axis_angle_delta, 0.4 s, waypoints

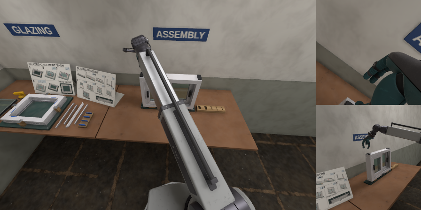R 817 362 421, 9 7 -99, 100 3 9, 45, tips 15 18 123, 24 77 123, 7 79 123, -8 31 78, -18 32 71. Base. Head 5 48. Camera 33 179 873, 67 6 -74, 9 -100 0

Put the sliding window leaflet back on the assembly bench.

position: -1.7 1.0 1.7; rotation: 0.54 -0.84 0.05 7.4; gripper: 2.5; thumb: 0.1 0.7 -0.2; index: 0.0 -0.7 -0.1; middle: -0.1 -0.8 -0.2; ring: 0.0 0.0 -0.1; little: 0.1 0.1 -0.1
base: 0.0 0.0 0.0
